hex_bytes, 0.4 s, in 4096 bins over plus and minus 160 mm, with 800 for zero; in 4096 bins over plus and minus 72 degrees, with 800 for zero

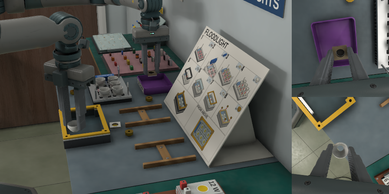R -201 539 1002, 0 100 0, 86 0 -51, 37. L 9 591 1503, 0 100 0, -97 0 -24, 33. Base. Camera 657, -1 42 91, 100 2 0

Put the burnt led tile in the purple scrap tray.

800800800800800800BCA8127F993D800800800CAF800800800
